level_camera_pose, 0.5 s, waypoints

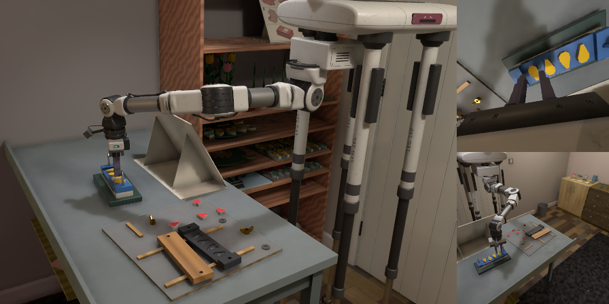R -353 580 1337, 0 100 0, -29 0 96, 25. Base. Camera 677, 1 35 94, 100 -3 0
R412645584500600500471500596025 B500500500

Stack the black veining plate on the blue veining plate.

R422630574500600500493500600065
